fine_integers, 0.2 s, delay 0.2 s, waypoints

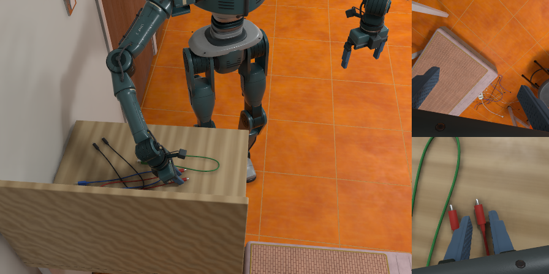R 489 -385 846, 3 42 -91, 100 -10 -1, 25. L 479 266 1159, 0 0 -100, 0 100 0, 110. Base. Camera 1384 -591 2162, -60 21 -77, 36 93 -2
48940,-38519,84588,-20788,-18860,-4539,2467,47917,26567,115879,24,-31416,4,11000,0,0,0

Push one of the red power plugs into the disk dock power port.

48978,-38107,83588,-20891,-18783,-4557,2467,47914,26573,115878,24,-31416,5,11000,-7,10,1
